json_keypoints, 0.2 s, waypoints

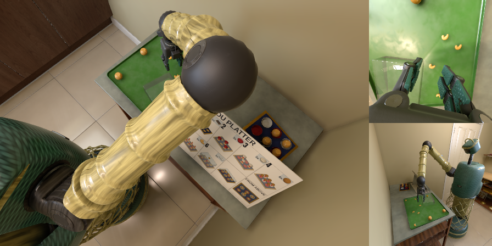R 696 -206 115, 1 0 -100, 74 -67 1, 49. Base. Camera 225 -447 930, 27 8 -96, 42 -91 4
{"arm": {"points": [694.8, -206.1, 235.0, 670.3, -183.3, 114.8, 721.2, -229.2, 115.3]}, "base": [0.0, 0.0, 0.000]}

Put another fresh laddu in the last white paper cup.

{"arm": {"points": [707.2, -154.2, 234.8, 680.0, -134.3, 114.6, 737.1, -172.2, 114.9]}}
